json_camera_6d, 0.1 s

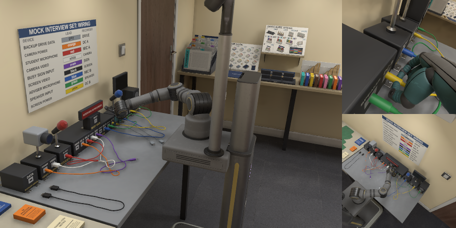R -331 66 1944, -46 76 45, 34 -32 88, 1, tips 15 29 90, 15 48 91, 6 38 52. Base. Camera 806, 4 -93 -36
{"arm": {"position": [-0.331, 0.066, 1.944], "rotation": [-0.821, -0.560, 0.110, 0.337, -0.321, 0.885], "gripper": 0.001, "thumb": [0.015, 0.029, 0.090], "index": [0.015, 0.048, 0.091], "middle": [0.006, 0.038, 0.052]}, "base": [0.000, 0.000, 0.000]}

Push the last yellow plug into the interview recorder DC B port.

{"arm": {"position": [-0.330, 0.066, 1.944], "rotation": [-0.821, -0.561, 0.109, 0.337, -0.322, 0.885], "gripper": 0.000, "thumb": [0.015, 0.030, 0.089], "index": [0.016, 0.046, 0.090], "middle": [0.006, 0.038, 0.052]}, "base": [0.000, 0.000, 0.000]}
